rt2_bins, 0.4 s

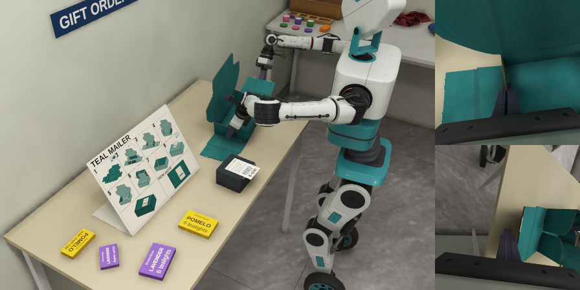R 532 -226 47, 0 47 -89, 1 89 47, 0. L 541 146 21, 40 -18 -90, -2 -98 19, 2. Base. Camera -18 1540 1135, 32 -72 -62, -91 -41 0

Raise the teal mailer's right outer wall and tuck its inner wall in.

0 129 166 124 134 129 127 255 127 128 127 130 129 127 255 128 128 128
